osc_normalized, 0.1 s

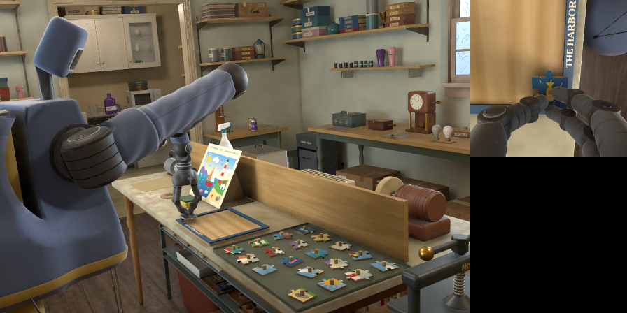R 638 270 60, -2 0 -100, -98 22 2, 0, tips 0 -12 177, 15 14 178, -15 6 177. Base. Camera -372 -1386 656, 60 78 -20, 78 -62 -8

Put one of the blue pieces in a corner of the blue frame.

[0.000, 0.000, 0.000, 0.000, -0.007, 0.001, 1.00, 0.000, 0.000, 0.000, 0.000, 0.000, 0.000, 0.000, 0.000, 0.000, 0.000, 0.000, 0.000]
